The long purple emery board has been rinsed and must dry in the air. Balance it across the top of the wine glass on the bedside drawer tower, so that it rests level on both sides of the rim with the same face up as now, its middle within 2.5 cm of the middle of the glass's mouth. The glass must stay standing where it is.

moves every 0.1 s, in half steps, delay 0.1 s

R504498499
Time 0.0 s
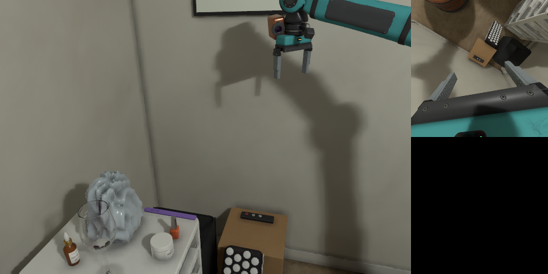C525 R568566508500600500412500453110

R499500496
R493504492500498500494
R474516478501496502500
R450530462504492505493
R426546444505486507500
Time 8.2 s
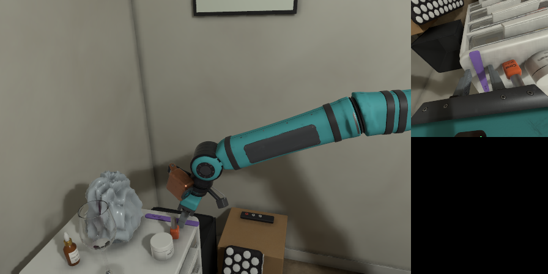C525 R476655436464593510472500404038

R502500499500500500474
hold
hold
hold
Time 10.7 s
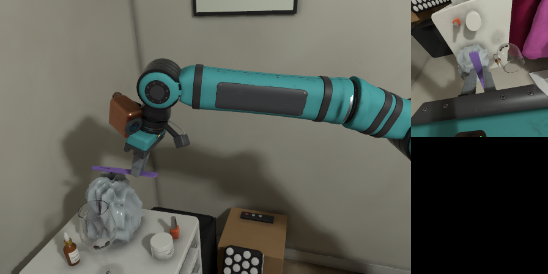C525 R453594409465593511472500404016

R455492475
R474496484
R488496492
hold
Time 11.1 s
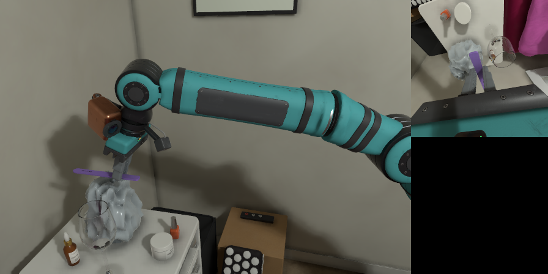C525 R445593405464593510472500404016

hold
hold
hold
R502496488
R499496477
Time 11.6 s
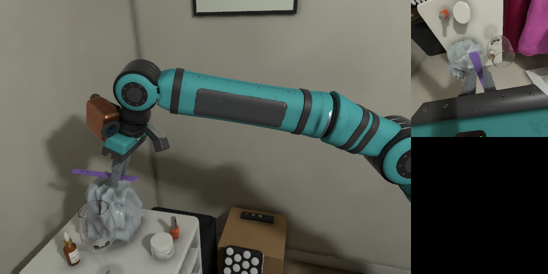C525 R445593404464593510472500404016

R494498448
R491504428
R489516418
R488528421
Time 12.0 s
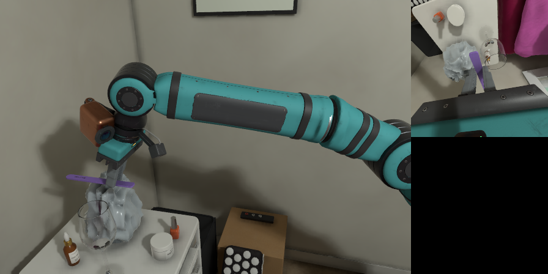C525 R443594395464593511472500404016

R491538441
R494544459
R499540477
R502530488
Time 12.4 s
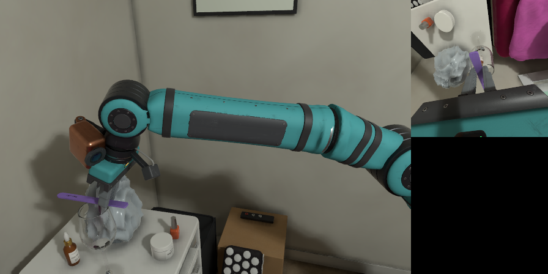C525 R441601388464593511472500404016

R505518496
R504508499
hold
hold
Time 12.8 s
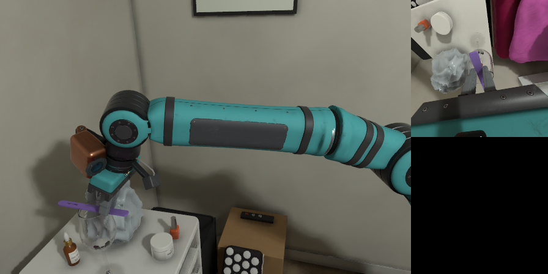C525 R441604387464593510472500404016

hold
R502498499500500500516
hold
hold
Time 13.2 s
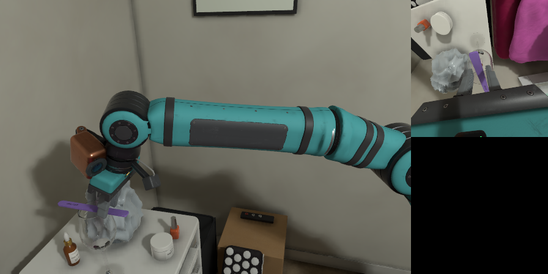C525 R441604387464593510472500404032

hold
R504494500
R506488500
R510478498
R519452494
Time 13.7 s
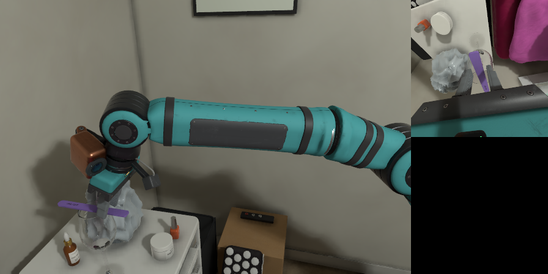C525 R442603387464593510472500404032

R532426489
R550408484
R563402481
R566416482
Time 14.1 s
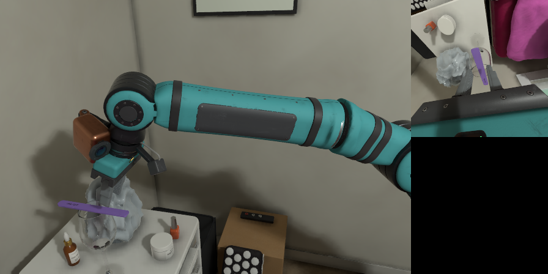C525 R448591385464593510472500404032

R560434482
R544458487
R529474491
R517486495
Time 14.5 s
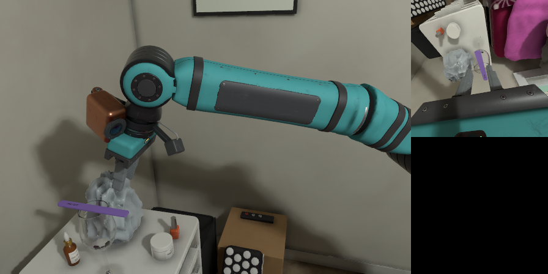C525 R455583383464593510472500404032

hold
hold
hold
hold
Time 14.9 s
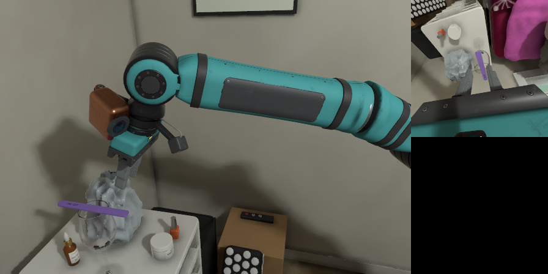C525 R456583383464593510472500404032

hold
hold
hold
hold
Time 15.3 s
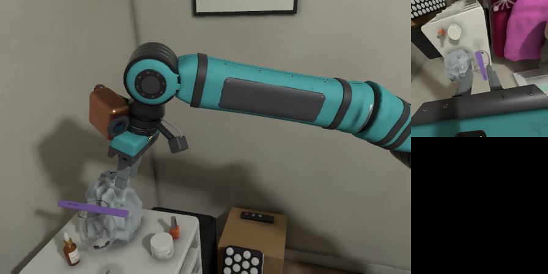C525 R456583383464593510472500404032

hold
hold
hold
hold
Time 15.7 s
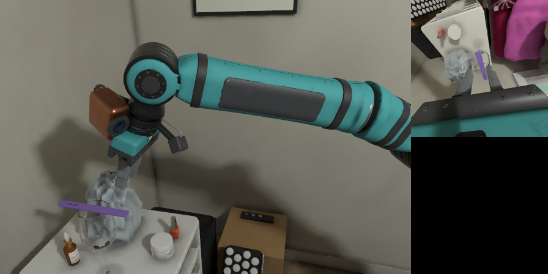C525 R456583383464593510472500404032

done
